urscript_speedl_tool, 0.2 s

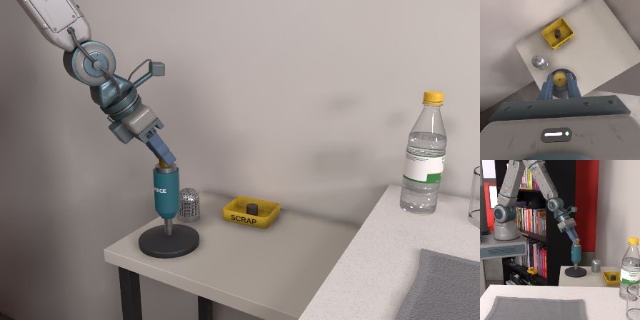R -143 271 825, 46 83 32, 56 0 -83, 24. Camera 1260, 0 32 95, 100 -1 0

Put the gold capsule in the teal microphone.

speedl(in_tool([-0.023, 0.000, 0.034, 0.02, -0.07, -0.04]), a=5)
rq_move(254)
